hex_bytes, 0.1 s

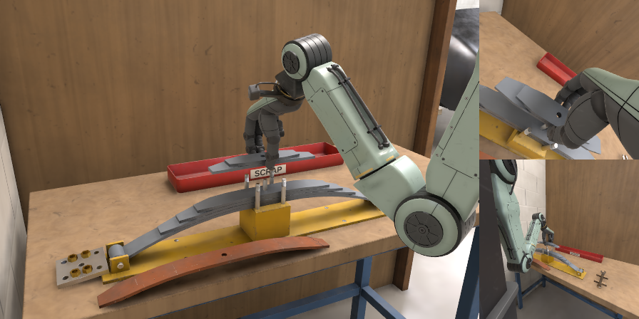R 52 326 874, 0 100 1, -39 0 92, 39, tips 18 28 148, 30 86 150, 8 86 150, -13 52 68. Base. Camera 516, 0 35 94, 100 0 0

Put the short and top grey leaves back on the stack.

7F380082E800800800C9E800800800800800800800800800800800800800800800
